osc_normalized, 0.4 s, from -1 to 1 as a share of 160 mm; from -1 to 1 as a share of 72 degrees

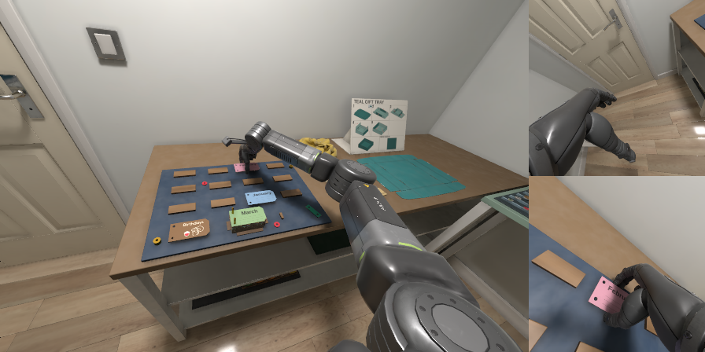R 677 -406 25, 1 0 -100, 94 -35 1, 55, tips 15 10 125, 24 80 125, 6 80 126, -10 40 66, -21 39 59. L 405 449 289, 0 0 -100, -100 0 0, 96, tips 15 12 123, 21 -106 124, 4 -106 125, -13 -107 122, -28 -104 102. Base. Head -38 30. Camera 153 -55 470, 59 -53 -61, -60 -79 11

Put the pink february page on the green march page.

[-0.001, -0.002, 0.065, 0.000, 0.000, 0.000, 0.20, 0.003, 0.062, -0.010, -0.004, -0.048, -0.005, 0.001, -0.040, -0.008, 0.000, 0.000, -0.017, 0.004, 0.003, -0.018, 0.000, 0.000, 0.000, 0.000, 0.000, 0.000, -1.00, 0.000, 0.000, 0.000, 0.000, 0.000, 0.000, 0.000, 0.000, 0.000, 0.000, 0.000, 0.000, 0.000, 0.000, 0.000, 0.000, 0.000, 0.000, 0.000, 0.000]
